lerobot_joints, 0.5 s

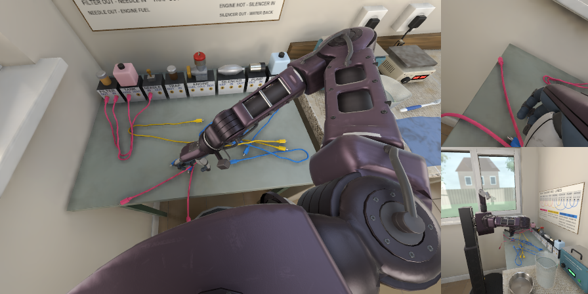R joints 92 42 -122 137 -129 30 -133, 297 2 52, -21 12 -97, 38 92 3, 29, tips 13 10 92, 14 67 92, 5 36 63, -9 34 56, -18 33 50. Torso joints 639. Base. Head -19 62. Camera 112 -23 521, 44 -15 -88, -33 -94 0
{"j1.pos": 92.2, "j2.pos": 42.4, "j3.pos": -121.8, "j4.pos": 136.7, "j5.pos": -129.4, "j6.pos": 29.9, "j7.pos": -132.8, "grip.pos": 36, "thumb_x.pos": 13.2, "thumb_y.pos": 9.9, "thumb_z.pos": 92.4, "index_x.pos": 13.5, "index_y.pos": 67.0, "index_z.pos": 91.8, "middle_x.pos": 4.7, "middle_y.pos": 36.1, "middle_z.pos": 62.8, "ring_x.pos": -8.6, "ring_y.pos": 33.8, "ring_z.pos": 55.5, "little_x.pos": -18.1, "little_y.pos": 32.9, "little_z.pos": 50.5, "t1.pos": 639.1, "forward.pos": 0.0, "left.pos": 0.0, "turn_left.pos": 0.0, "pan.pos": -19.4, "tilt.pos": 62.1}

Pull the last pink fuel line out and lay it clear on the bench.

{"j1.pos": 90.0, "j2.pos": 36.6, "j3.pos": -121.2, "j4.pos": 134.6, "j5.pos": -131.3, "j6.pos": 31.4, "j7.pos": -130.2, "grip.pos": 11, "thumb_x.pos": 13.9, "thumb_y.pos": 21.9, "thumb_z.pos": 89.4, "index_x.pos": 14.9, "index_y.pos": 53.6, "index_z.pos": 90.0, "middle_x.pos": 4.7, "middle_y.pos": 36.1, "middle_z.pos": 61.8, "ring_x.pos": -8.7, "ring_y.pos": 33.8, "ring_z.pos": 55.3, "little_x.pos": -18.0, "little_y.pos": 32.9, "little_z.pos": 49.5, "t1.pos": 639.2, "forward.pos": -0.1, "left.pos": 0.0, "turn_left.pos": 0.0, "pan.pos": -19.3, "tilt.pos": 62.0}
